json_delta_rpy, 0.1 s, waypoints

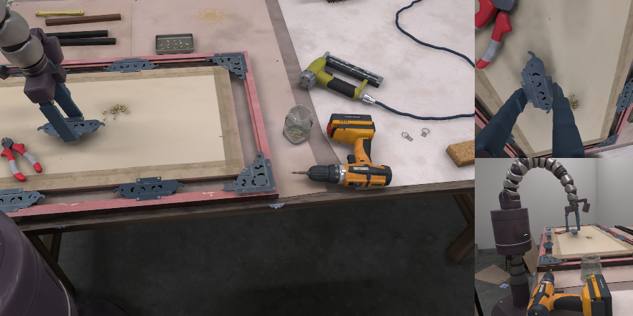R 452 287 877, 20 -7 -98, 70 71 9, 65. Camera 82 -525 1697, 51 37 -78, 62 -79 3

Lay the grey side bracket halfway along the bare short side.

{"arm": {"position": {"x": -0.6, "y": 0.1, "z": 6.3}, "rotation": {"roll": -0.4, "pitch": 0.1, "yaw": -0.9}, "grip": 0.47}}
